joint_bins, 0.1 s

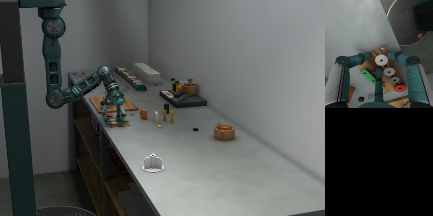R joints 3 -8 130 -33 -96 -134, 344 -73 821, 0 0 -100, -50 86 0, 49, tips 0 -32 153, 28 16 153, -28 16 153. Torso joints 652. Base. Camera -117 -2298 1526, 29 92 -27, 95 -30 0

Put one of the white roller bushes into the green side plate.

128 128 128 128 128 128 80 128 130 128 126 127 128 130 127 128 128 128 128 128
